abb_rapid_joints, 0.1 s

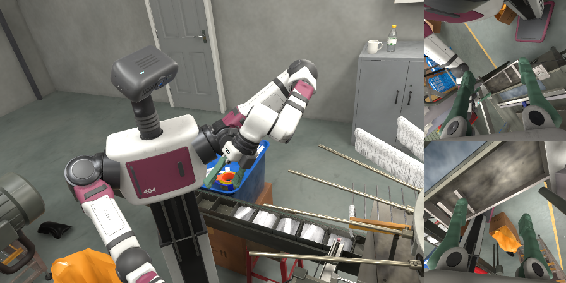R joints 57 -9 62 2 -115 23, 546 -89 121, 0 0 -100, 0 -100 0, 100. L joints 10 120 141 -30 57 48, 212 155 348, -10 -55 -83, -29 82 -50, 86. Torso joints 930. Camera 880 35 889, -85 14 -52, 25 96 -15
T_ROB_R: MoveAbsJ [56.8,-9.2,62.0,2.0,-115.0,22.8], vmax, fine, tool0;
T_ROB_R: g_MoveTo 100.0;
T_ROB_L: MoveAbsJ [10.3,119.6,140.8,-30.3,56.9,48.4], vmax, fine, tool0;
T_ROB_L: g_MoveTo 86.0;
Set_torso [930.2];

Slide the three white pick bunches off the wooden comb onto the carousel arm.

T_ROB_R: MoveAbsJ [56.8,-9.2,62.0,2.0,-115.1,22.8], vmax, fine, tool0;
T_ROB_L: MoveAbsJ [-1.1,115.9,141.4,-29.1,52.4,41.3], vmax, fine, tool0;
